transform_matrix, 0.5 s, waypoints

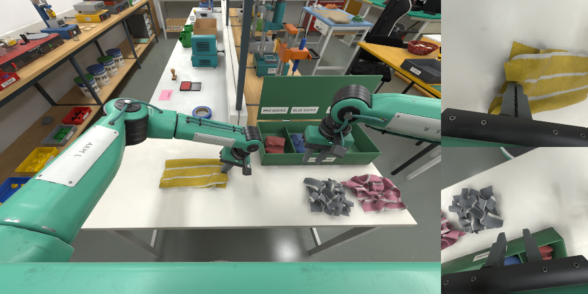R 460 -297 194, 0 0 -100, 17 99 0, 29. L 534 -18 24, 0 41 -91, -1 91 41, 2. Base. Head 0 49. Camera 134 -3 630, 66 0 -75, 0 -100 0
right matrix: -0.985 0.171 0.004 0.460 0.171 0.985 0.004 -0.297 -0.003 0.005 -1.000 0.194; gripper: 0.029
left matrix: -1.000 -0.005 0.003 0.534 -0.003 0.910 0.415 -0.018 -0.005 0.415 -0.910 0.024; gripper: 0.002
base: 0.000 0.000 0.000
head: -0.001 0.849

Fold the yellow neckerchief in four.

left matrix: -1.000 -0.006 0.006 0.534 -0.003 0.906 0.423 -0.019 -0.008 0.423 -0.906 0.023; gripper: 0.017
